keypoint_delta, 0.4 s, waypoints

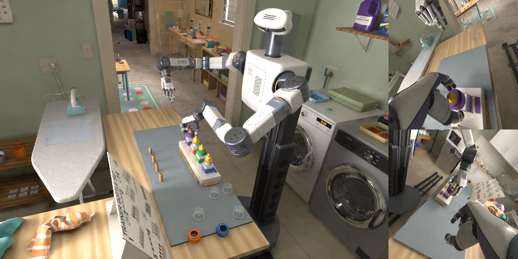R -122 639 1463, 0 100 -1, 35 -1 -94, 16, tips 15 25 124, 15 69 126, 6 43 74, -10 40 66, -22 39 59. L 6 739 1235, 1 100 0, 80 -1 -60, 57, tips 15 -11 125, 24 -83 125, 7 -83 125, -10 -40 66, -21 -38 59. Base. Camera 866, 2 50 86, 100 -4 0

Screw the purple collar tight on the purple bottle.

R500500501501501495498501504t500500500i500500500m500500500r500500500l500500499 L499499500504501541495500461t500495500i500505500m500505500r500500500l500500500
